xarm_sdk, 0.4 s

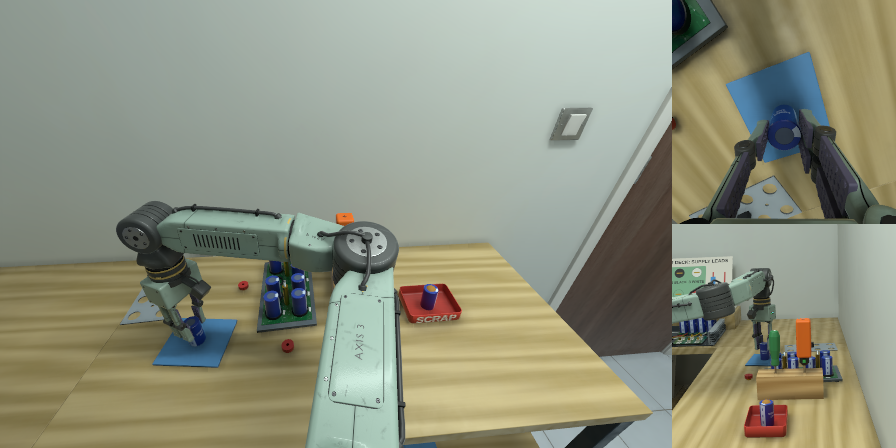R 704 172 63, 0 0 -100, -79 61 0, 33. Base. Camera 243 -24 553, 82 -23 -52, -27 -96 0
arm.set_servo_cartesian([703.7, 172.1, 63.4, -179.9, -0.1, -127.8])
arm.set_gripper_position(234)
base.move(0.0, 0.0, 0.0)

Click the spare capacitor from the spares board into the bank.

arm.set_servo_cartesian([704.5, 171.4, 99.4, -179.9, 0.0, -127.6])
arm.set_gripper_position(169)
base.move(-0.1, 0.0, 0.0)
